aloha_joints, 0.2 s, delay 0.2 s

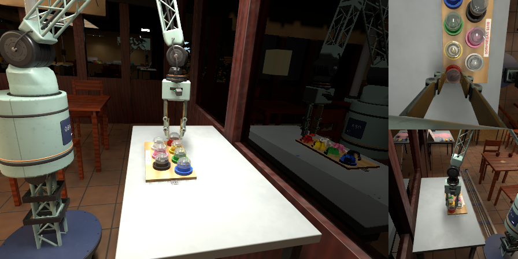R joints 14 41 125 1 14 84, 630 -151 56, 0 0 -100, -99 15 0, 48. Torso joints 220. Base. Camera 482 -1079 385, 24 92 -31, 97 -23 7
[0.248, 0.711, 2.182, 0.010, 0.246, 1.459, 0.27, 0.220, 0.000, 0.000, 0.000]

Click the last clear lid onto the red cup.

[0.247, 0.718, 2.183, 0.005, 0.237, 1.464, 0.22, 0.220, 0.000, 0.000, 0.000]
